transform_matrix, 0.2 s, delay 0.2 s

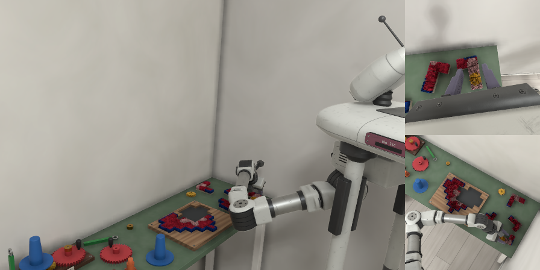R 756 -35 54, 35 -57 -74, -85 -52 0, 43. Base. Camera -539 1036 814, 83 -48 -29, -49 -87 6
matrix: 0.386 -0.854 0.348 0.756 -0.636 -0.520 -0.570 -0.035 0.668 -0.001 -0.744 0.054; gripper: 0.043
base: 0.000 0.000 0.000

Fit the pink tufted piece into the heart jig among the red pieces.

matrix: 0.390 -0.852 0.349 0.756 -0.636 -0.523 -0.568 -0.035 0.666 0.000 -0.746 0.047
